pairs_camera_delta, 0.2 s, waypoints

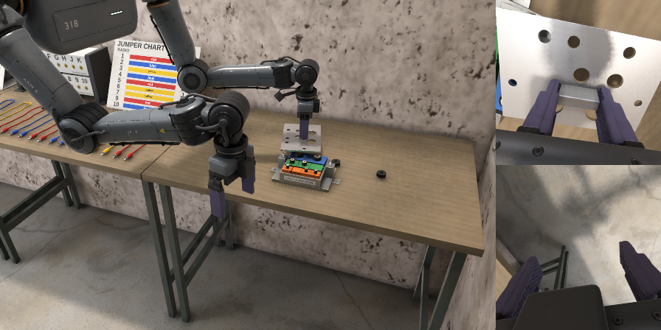R -30 75 905, 3 84 55, -59 45 -67, 94. L 190 -114 1400, 2 84 55, 15 -54 83, 44. Base. Camera 775, -3 -84 -55

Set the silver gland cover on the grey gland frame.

R: position x=+1 y=+0 z=+0 | L: position x=+1 y=+16 z=-24 rotation rx=-0.4 ry=-13.8 rz=-9.0 grip=-10 | base forward=+0 left=+0 turn_left=+0.0
